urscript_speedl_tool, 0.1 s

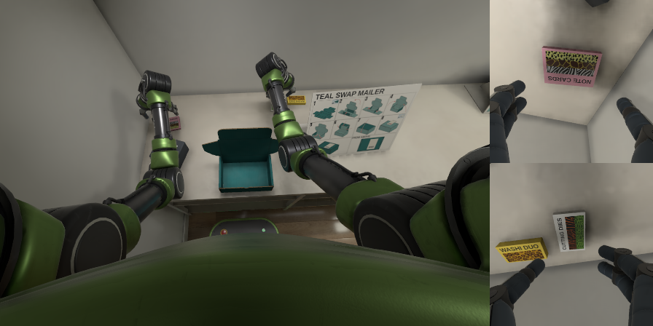R 164 704 652, 3 95 32, -100 1 4, 68, tips 0 -43 146, 12 42 147, -12 41 147. L -380 701 535, -6 96 26, -97 0 -24, 117, tips 0 68 145, 12 -66 147, -12 -66 147. Base. Camera 798, 0 92 38, 100 0 0

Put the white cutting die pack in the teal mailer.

speedl(in_tool([0.020, 0.001, 0.125, -0.03, 0.30, 0.01]), a=5) # right
rq_move(116) # right
set_thumb([0.000, 0.000, 0.000]) # right
set_index([0.000, 0.000, 0.000]) # right
set_middle([0.000, 0.000, 0.000]) # right
speedl(in_tool([0.000, 0.000, 0.000, 0.00, 0.00, 0.00]), a=5) # left
rq_move(20) # left
set_thumb([0.000, 0.000, 0.000]) # left
set_index([0.000, 0.000, 0.000]) # left
set_middle([0.000, 0.000, 0.000]) # left
set_base([0.000, 0.000, 0.00])
